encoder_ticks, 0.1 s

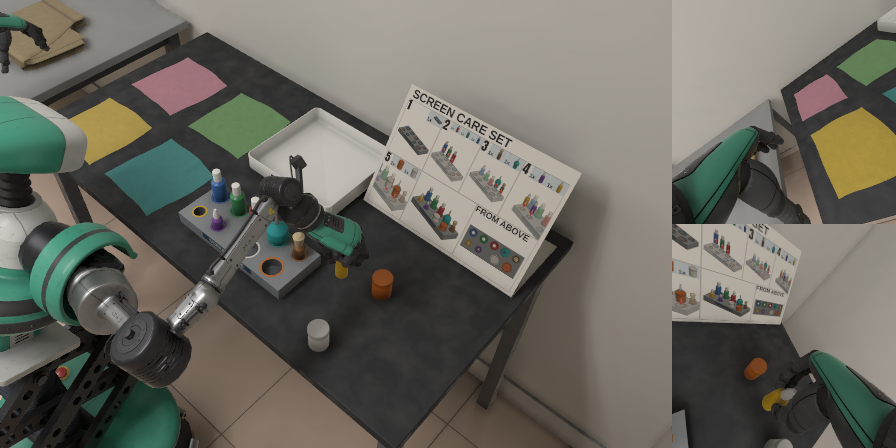R joints 72 118 -28 105 83 -86 56, 425 -592 158, 0 -2 -100, 51 -86 1, 17, tips 15 29 124, 23 61 125, 6 63 125, -10 43 56, -22 42 51. L joints 147 86 -74 112 94 -101 26, 469 382 215, 0 0 -100, -100 0 0, 96, tips 15 12 123, 21 -106 124, 4 -106 125, -13 -107 122, -28 -104 102. Torso joints 60. Base. Camera -216 -1005 1124, 55 37 -75, 56 -83 1
2871,3395,1727,3247,2988,1064,2688,17,15,29,124,23,61,125,6,63,125,-10,43,56,-22,42,51,3716,3027,1206,3317,3117,901,2342,96,15,12,123,21,-106,124,4,-106,125,-13,-107,122,-28,-104,102,60,0,0,2048

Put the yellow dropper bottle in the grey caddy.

2848,3404,1784,3328,3013,1020,2777,2,18,44,120,22,51,122,6,58,123,-10,43,56,-22,42,51,3719,3025,1209,3314,3118,898,2341,96,15,12,123,21,-106,124,4,-106,125,-13,-107,122,-28,-104,102,58,0,0,2048
